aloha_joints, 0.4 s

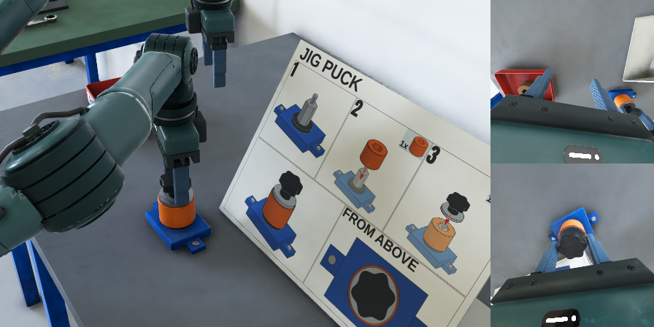R joints 120 -5 -105 75 -56 82 62, 420 99 936, 0 0 -100, -20 98 0, 53. L joints 126 50 -112 79 -69 101 -147, 500 341 1000, 0 0 -100, 12 -99 0, 74. Torso joints 251. Base. Camera 416 -657 1520, 11 80 -59, 99 -13 2
[2.197, 0.870, -1.953, 1.372, -1.213, 1.755, -2.561, 0.67, 2.088, -0.085, -1.838, 1.308, -0.986, 1.436, 1.077, 0.48, 0.251, 0.000, 0.000, 0.000]

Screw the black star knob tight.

[2.196, 0.870, -1.953, 1.371, -1.213, 1.755, -2.562, 0.67, 2.007, -0.069, -1.734, 1.306, -1.097, 1.513, 0.199, 0.48, 0.251, 0.000, 0.000, 0.000]
